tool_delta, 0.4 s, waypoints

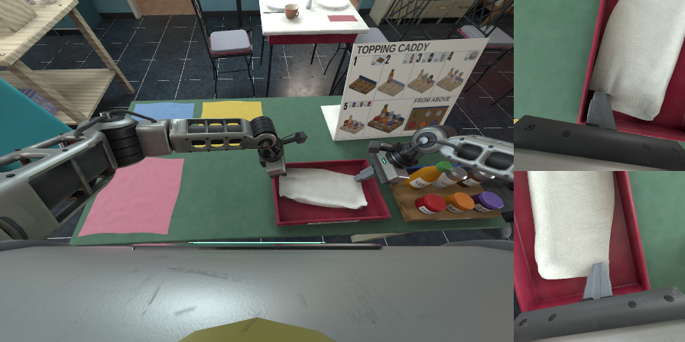R 337 508 244, -31 95 -2, -6 0 100, 0. L 88 507 269, 36 93 1, 4 -1 -100, 0. Base. Head 0 62. Camera 530, 0 88 47, 100 0 0

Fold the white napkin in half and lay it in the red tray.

R509539505504500490500 L499500502500500500500 B500500500
